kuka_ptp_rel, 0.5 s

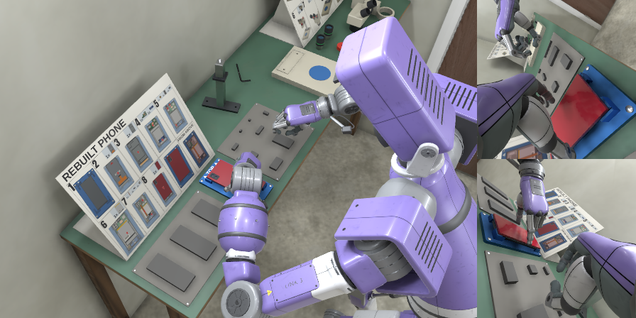R joints 29 57 -15 132 47 -38 -2, 468 -161 72, 47 17 -87, 59 67 45, 8, tips 18 30 106, 18 63 108, 6 44 74, -10 40 66. L joints 73 39 -57 116 53 -57 -37, 508 23 41, 54 -1 -84, 0 100 -1, 57, tips 15 2 125, 15 -97 125, 6 -43 74, -10 -40 66. Torso joints 407. Base. Camera 87 708 1159, 32 -52 -79, -85 -53 0

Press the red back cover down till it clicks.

R: GRIP(8.6)
L: PTP_REL {A1 -0.15, A2 -4.30, A3 1.75, A4 0.08, A5 -7.53, A6 -9.07, A7 16.91}
L: GRIP(57.2)
